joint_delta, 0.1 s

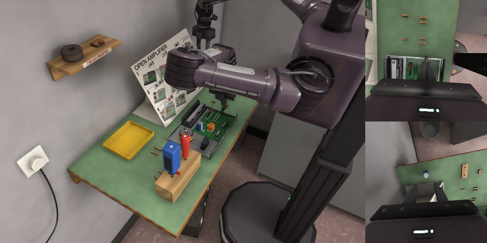R joints 110 30 -130 63 -71 29 37, 611 -306 143, -1 0 -100, -99 11 1, 41. L joints 101 25 -112 119 -53 0 -88, 358 -20 87, -1 -30 -95, -100 2 0, 1. Torso joints 771. Base. Camera 71 819 804, 37 -62 -69, -86 -51 -1

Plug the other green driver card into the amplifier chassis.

R448502509498539464522500 L498535484496507504462499 B500500500
